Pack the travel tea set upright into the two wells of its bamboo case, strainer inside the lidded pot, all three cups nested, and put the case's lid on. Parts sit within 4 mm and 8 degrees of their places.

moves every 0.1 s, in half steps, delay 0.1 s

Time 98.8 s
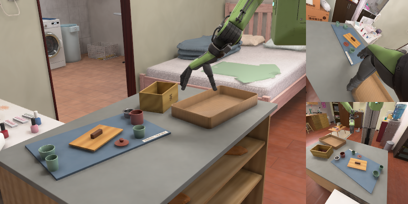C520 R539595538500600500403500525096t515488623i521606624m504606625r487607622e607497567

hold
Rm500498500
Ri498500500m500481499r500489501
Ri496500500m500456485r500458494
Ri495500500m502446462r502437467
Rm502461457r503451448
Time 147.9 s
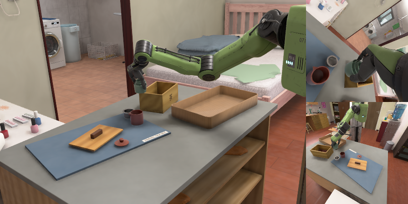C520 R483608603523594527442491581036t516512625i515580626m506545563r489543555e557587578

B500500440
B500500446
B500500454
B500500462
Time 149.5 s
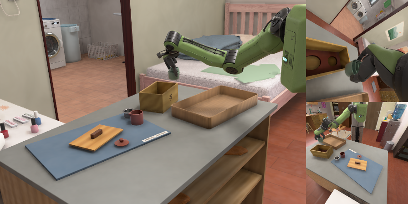C520 R520606642528594520463491593036t516512625i515580626m506545563r489543555e584586595

R443528536500472500500
R452540529500476500500
R469540517500484500500
R484534506499492502500
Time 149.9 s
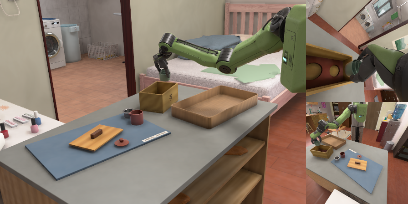C520 R508612650525594524446493584036t516512625i515580626m506545563r489543555e577584592

R495518502501496503500
R500506500502498501500
hold
hold
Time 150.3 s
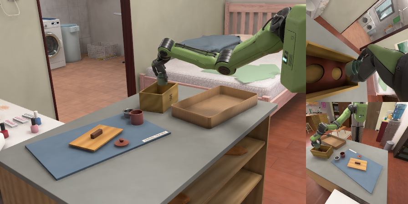C520 R506617651523594525443492582036t516512625i515580626m506545563r489543555e577585591

hold
hold
hold
R502498501
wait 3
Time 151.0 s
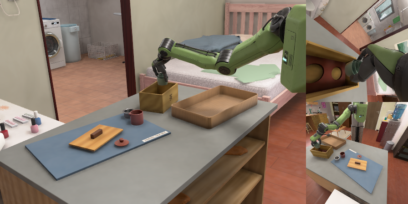C520 R506617651523594525443492582036t516512625i515580626m506545563r489543555e577585592

R501522498500498500500
R501548498500496500500
R501568498500492500500
R499572497500490500500
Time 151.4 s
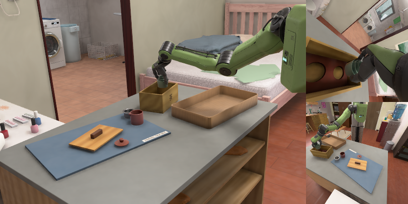C520 R507622651523594525442492581036t516512625i515580626m506545563r489543555e578587591

R501560498500492500500
R500540500500494500500
R501526498500496500500
R499516497
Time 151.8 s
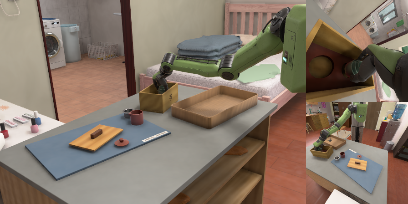C520 R507635651522594527437493577036t516512625i515580626m506545563r489543555e579591589

R498510499501498503500
R498510499502498501500
R501512498500498500500
R501510498500498500500
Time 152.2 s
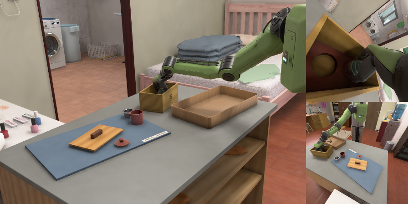C520 R506638651520594527435492576036t516512625i515580626m506545563r489543555e580592588

R500506500
hold
hold
Rt500509499i501491499
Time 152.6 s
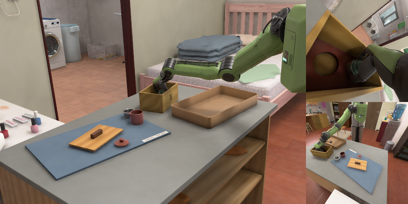C520 R506640651520594527435492575036t516512625i515580626m506545563r489543555e580592588

Rt500503500i500497500
Rt500499500i500501500
Rt500498500i500502500
Rt500497500i500503500
Ri500503500
Rm500500501r500500501
Rm500499505r500499505
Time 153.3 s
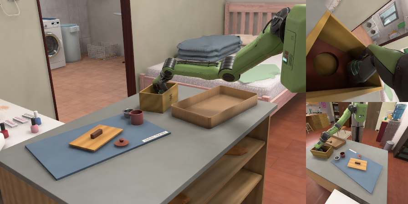C520 R506640651520594527435492575042t516509625i515585626m506545563r489543556e580592588

Rt499500500m500498507
Rm500498508r501499505
Rm500500506r501499505
Rm500500504r500499505
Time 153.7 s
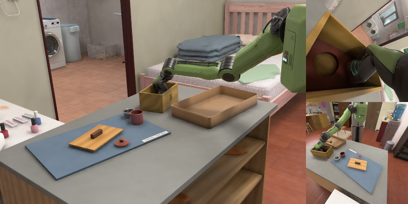C520 R506640651520594527435492575041t515508625i515585626m506543571r490541561e580592588

hold
R500498500m500500501
R500478500500504500500
R500454500500508500500
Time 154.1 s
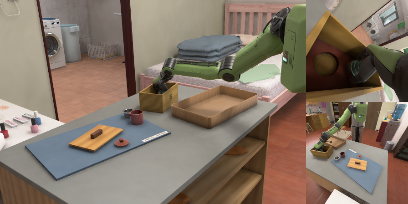C520 R506639651520594527435492576041t515508625i515585626m506543574r490541566e580592588

R500428500500510500500
R496412494501510498500
R485422465499500497500
R471446432500486496500
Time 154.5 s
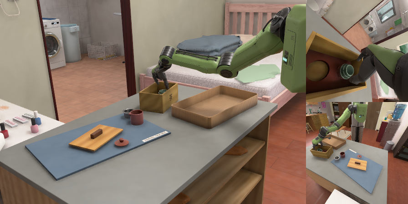C520 R506623650522594526440492580041t515508625i515585626m506544574r490541566e578589590

R462470411500476496500
R461484404500470496500
R461494404500466496500
R459500404500464496500
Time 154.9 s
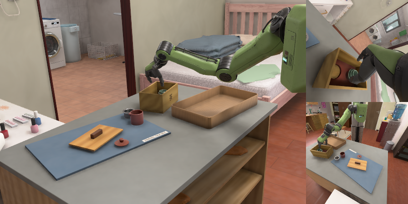C520 R498617631520593530426494567041t515508625i515585626m506544574r490541566e576592586

R459504405500464496500
R458506407499466497500
R460510408499466497500
R461512409499464497500
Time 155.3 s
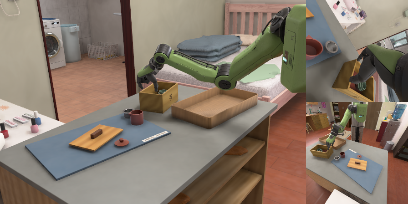C520 R489618611513593534410496544041t515508625i515585626m506544574r490541566e573598577

R461516411502464496500
R462520413501464498500
R465528417501468498500
R469536425501470498500
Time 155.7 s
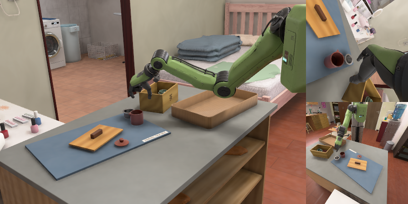C520 R480622592506592538402498519041t515508625i515585626m506544574r490541566e569602567

R479538449502478496500
R487534470501486498500
R493520486
hold
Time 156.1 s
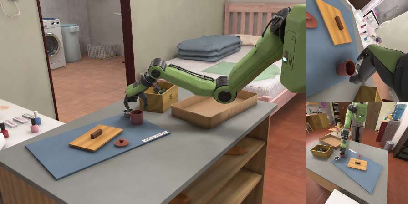C520 R476629583501592539400500504041t515508625i515585626m506544574r490541566e568606559

R501500498
hold
R500502500t500497500i500504500
R500514500
R503528499500498500500
R503530499
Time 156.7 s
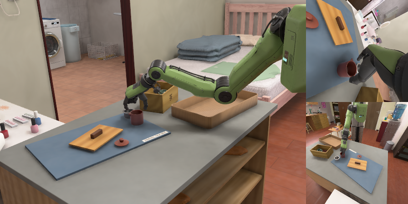C520 R476631583501592539400500504044t515507625i515588626m506544574r490541566e569606559

R500524500500498500500
R498512499
hold
hold
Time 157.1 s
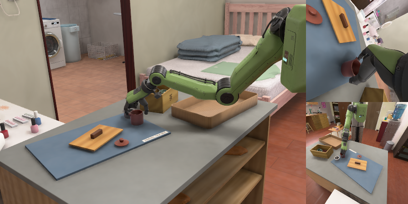C520 R476636583501592539400500503045t515506625i515589626m506544574r490541566e570607558

Rt500503500i500497500
Ri500496500
Rt500503500i500496500
Rt500503500i500496500
Ri500496500
Rt500503500i500496500
Rt500503500i500495500
Rt500499500i500499500
Rt501500500i500499500m500500499r500500499
Rt500502500m500500498
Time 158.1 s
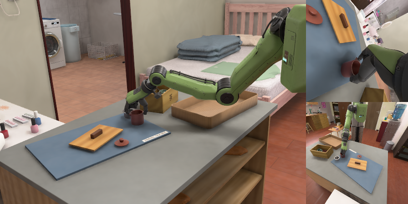C520 R476636582501592539400500503038t515510625i515581626m506544573r490541565e570607558

Rr500500498
Ri500498500
Rm500500499
hold
R500500500496506500500
R499500502489514500500
R498498504485522500500
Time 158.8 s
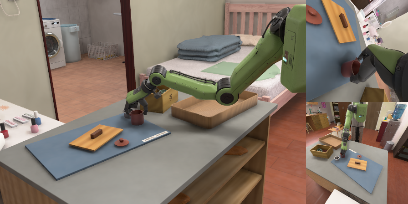C520 R476636582501593538400500504037t514510625i515581626m506544571r490541563e570607558

R498498504482526501500
R500500504481528503500
R500498504482530505500
R500500504482530507500
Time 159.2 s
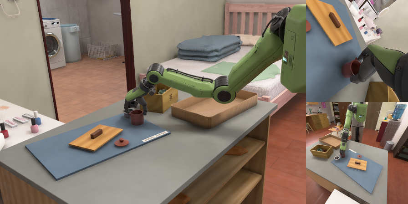C520 R476636583506597525403501523037t514510625i515581626m506544571r490541563e567605559

R501500503482530505500
R501500503482528505500
R501500503483528508500t501502500
R503500503484530511500
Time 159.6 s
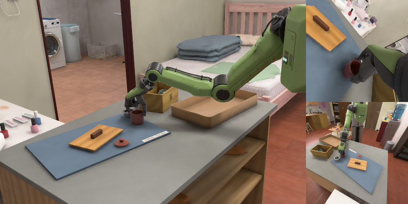C520 R476636583506599510410501544037t514510625i515581626m506544571r490541563e566604560

R503500503484530511500
R503500503484528511500
R501500503484528512500
R503500503485528513500
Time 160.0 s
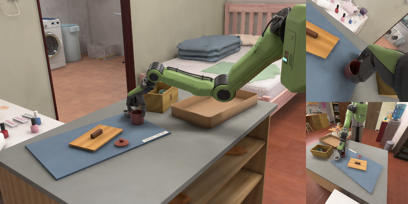C520 R476636583498600498422500563037t515510625i515581626m506544571r490541563e568604561

R504500502485528515500
R504502502486528518500
R504502502486526518500
R505502502486526518500
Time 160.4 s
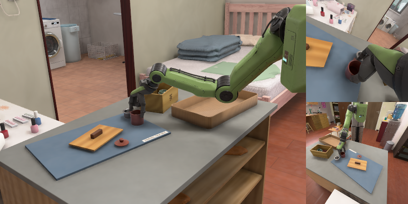C520 R476636583485598488437500578037t515510625i515581626m506544571r490541563e571606562

R505502502487524520500
R504502500487522525500
R504502500487520525500
R505502502487516525500
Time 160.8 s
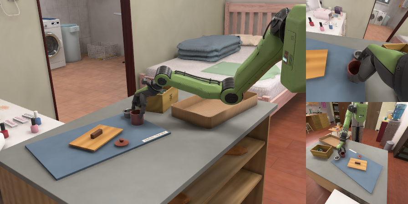C520 R476636583467593482453500588037t515510625i515581626m506544571r490541563e577609563

R504504502490512524500
R504502500491508520500
R503502499494506515500
hold
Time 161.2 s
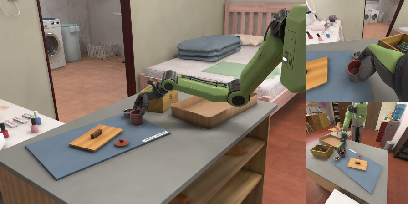C520 R477636583450584479461500592037t515510625i515581626m506544571r490541563e584612565

R500500500
R500500500500500500500
hold
Rt499501500
hold
Ri500499500
Rt501500500i500501500
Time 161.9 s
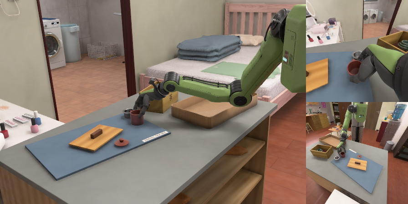C520 R477636583447582478463500593037t515510625i515581626m506544571r490541563e585612565

Rt500499500i500502500
Rt500497500i500503500
Rt500496500i500504500
Ri500505500m500500501r500500501
Rm500500502r500500502
Rt500499500m500500502
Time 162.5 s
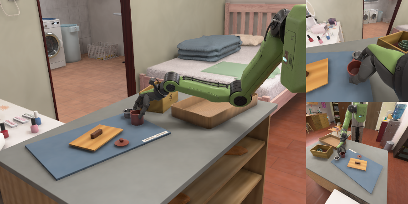C520 R477636583447582478463500593045t515506625i515588626m506544572r490541564e585612565

Rm500500502
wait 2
R500482500501502498500
R498468499502502496500
R496472498506496487500
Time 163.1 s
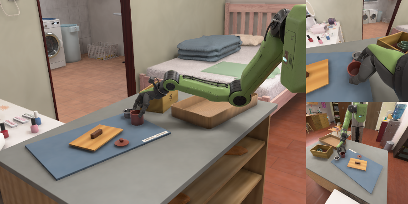C520 R476633583448583479463500593046t515505625i515588626m506544574r490541565e583611565

R496486498510490476500
R495492498513486471500
R495494498515482472500
R495494498513478475500
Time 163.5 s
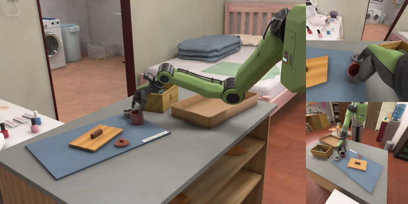C520 R476631583467593482454500589046t515505625i515588626m506544574r490541565e575608564

R496496498514478478500
R496496498513476480500
R496496498515474480500
R496498498514472482500
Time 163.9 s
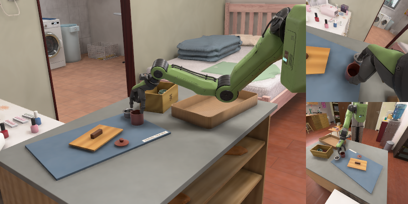C520 R476630583485598488439500579046t515505625i515588626m506544574r490541565e570605562

R497498497514472484500
R497498497515472485500
R497498497515472487500
R497498497515472487500
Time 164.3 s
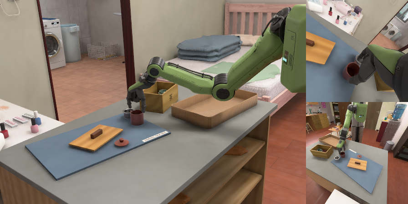C520 R476630583497600496425500566046t515505625i515588626m506544574r490541565e567603562

R497498497516470489500
R497498497517470492500
R499500497517470492500
R500500496517472492500
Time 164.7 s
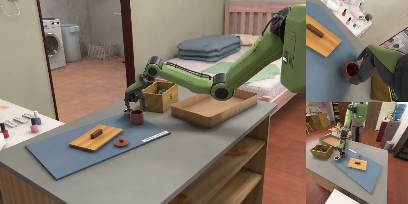C520 R476630583504600509412500548046t515505625i515588626m506544574r490541565e565603560

R500500496517472492500
R500500496518470493500
R500500496518470495500
R501500494519472497500
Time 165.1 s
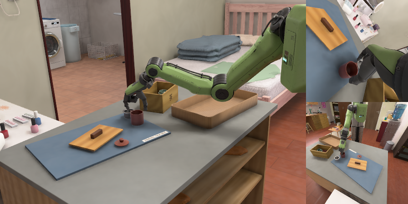C520 R476630583507597523404500527046t515505625i515588626m506544574r490541565e566603560

R502500495519472497500
R502500496519474497500
R502500496518476499500
R502502496513482499500
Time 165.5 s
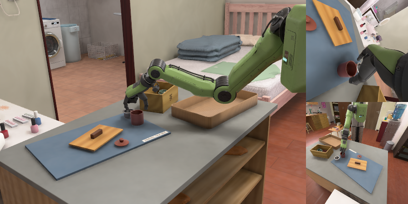C520 R476629582502593537400500506046t515505625i515588626m506544574r490541565e568605559

R501502498509488500500
R500500500504494500500
hold
hold
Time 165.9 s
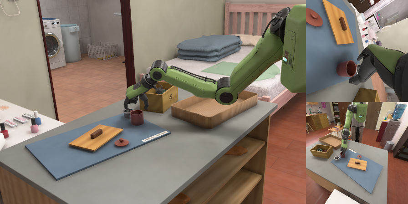C520 R476630582499590543400500498046t515505625i515588626m506544574r490541565e569607558

R501514498500498500500
R501528498
R501530498500498500500
R500524500
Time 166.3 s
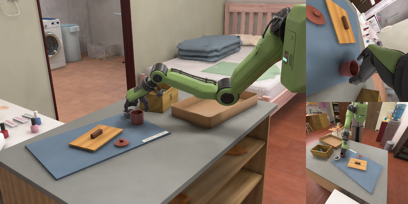C520 R476633582499590543400500497046t515505625i515588626m506544574r490541565e570607558

hold
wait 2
Rt500503500i500496500
hold
Rt500503500
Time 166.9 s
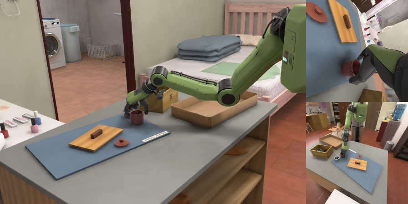C520 R476636582499590543400500497041t515508625i515584626m506544574r490541565e571608558

Rt500503500i500496500
Ri500496500
Rt500503500i500496500
Rt500503500i500496500
Rt500500499i500498500
Rm500500499
Rt500501500m500500498r500500499
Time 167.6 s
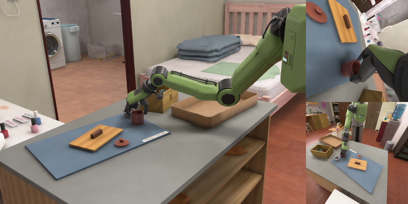C520 R476636582499590543400500497038t515510625i515581626m506544574r490541565e571608558

Rt500503500i500497499
Rm500500498r500500498
Ri500498500
R500500500
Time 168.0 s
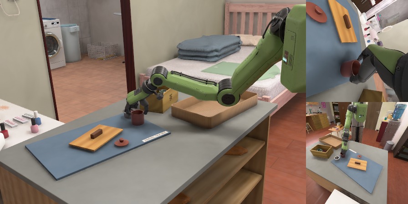C520 R476636582499590543400500497038t515510624i515580625m506544572r490541564e571608558

hold
R500500500497502501500
R500500500494508499500
R499500502487516499500
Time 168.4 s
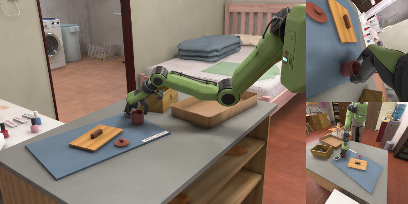C520 R476636582499590543400500497037t515510624i515581625m506544571r490541563e571608558

R497500503484522502500
R498500504482526501500
R498498504481528503500
R498500504481528503500
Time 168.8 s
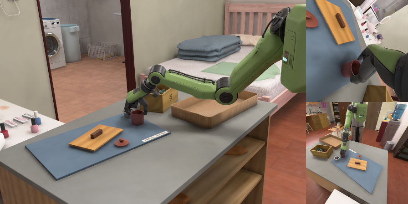C520 R476636582504595532401500513037t515510624i515581625m506544571r490541563e569606558

R500500504481528503500
R500498504482528505500
R500500504484528506500
R501500503484528506500
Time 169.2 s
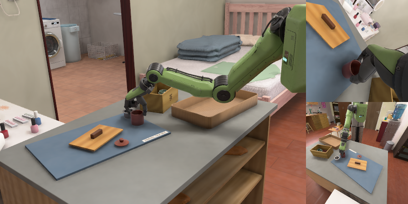C520 R476636582506598517406500534037t515510624i515581625m506544571r490541563e567604559

R501500503483528508500
R501500503485528509500
R503500503485526509500
R504500502488522508500
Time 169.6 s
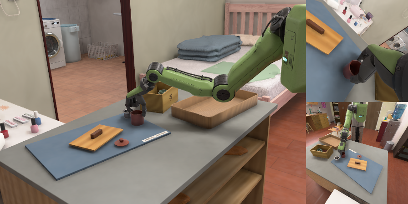C520 R476636583503600504415500553037t515510624i515581625m506544571r490541563e567604560

R502500501491516505500
R500500500497508503500
hold
hold
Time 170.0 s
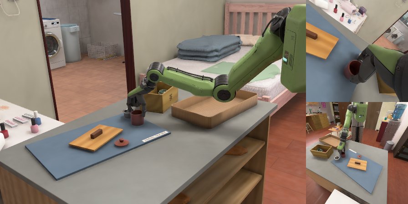C520 R476636583498600497422500563037t515510624i515581625m506544571r490541563e568604561

R500500500500500500500t501506500i501493499
Rt501511500i501489499m500500497r500501497
Rt501513500i501488499
Rt501513499i501488499m500500497
Rm500500497r500501497
